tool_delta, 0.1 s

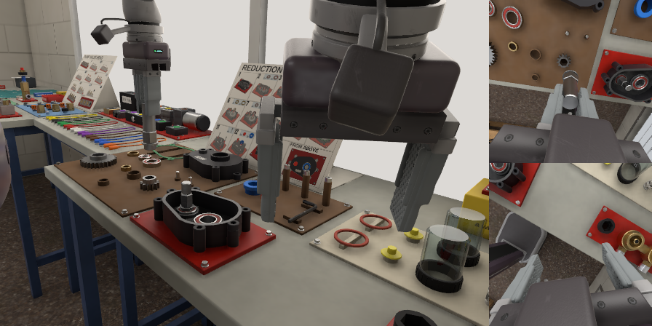R 76 111 251, 3 95 30, 99 0 -10, 94. L -187 105 680, 0 100 0, 68 0 -73, 24. Base. Camera 1168, 1 30 95, 100 -3 0

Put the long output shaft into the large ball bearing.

R500500500500500500500 L496553500499500501476 B500500500
